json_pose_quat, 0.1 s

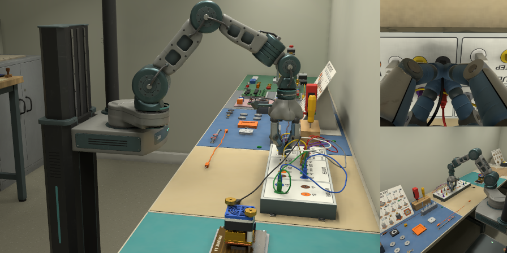R 594 -40 86, 1 1 -100, 70 72 1, 0, tips 0 -9 158, 8 0 157, 0 9 159, -11 0 158. Base. Camera 617 -1551 525, -21 95 -24, 98 22 1
{"arm": {"position": [0.594, -0.040, 0.086], "rotation": [0.004, 0.377, 0.926, 0.004], "gripper": 0.000, "thumb": [0.000, -0.009, 0.158], "index": [0.008, 0.000, 0.157], "middle": [0.000, 0.009, 0.159], "ring": [-0.011, 0.000, 0.158]}, "base": [0.000, 0.000, 0.000]}

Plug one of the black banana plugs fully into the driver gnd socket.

{"arm": {"position": [0.595, -0.042, 0.070], "rotation": [-0.001, 0.378, 0.926, 0.002], "thumb": [0.000, 0.019, 0.138], "index": [-0.031, 0.000, 0.125], "middle": [0.000, -0.033, 0.124], "ring": [0.029, 0.000, 0.126]}}
